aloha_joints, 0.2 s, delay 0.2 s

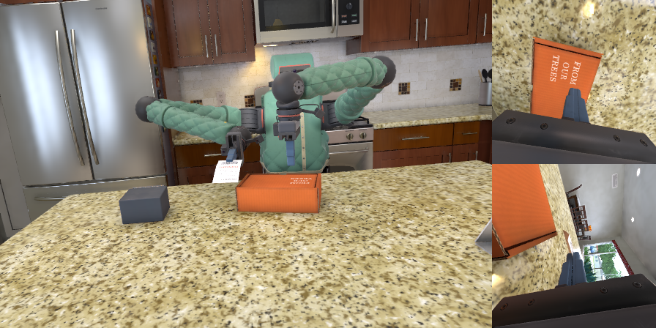R joints 112 48 -114 118 14 -66 10, 882 -203 1049, 99 -3 -17, 17 0 99, 0. L joints 116 12 -114 62 -60 86 -53, 953 -11 1056, 0 0 -100, 99 -13 0, 0. Torso joints 517. Base. Camera 1951 -3 1307, -96 -14 -24, -12 99 -8
[2.016, 0.204, -1.987, 1.088, -1.044, 1.505, -0.925, 0.00, 1.963, 0.845, -1.996, 2.066, 0.246, -1.150, 0.175, 0.00, 0.517, 0.000, 0.000, 0.000]

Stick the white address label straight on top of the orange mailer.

[2.017, 0.203, -1.987, 1.089, -1.044, 1.504, -0.923, 0.00, 1.927, 0.600, -1.944, 2.013, 0.326, -1.407, 0.248, 0.00, 0.517, 0.000, 0.000, 0.000]
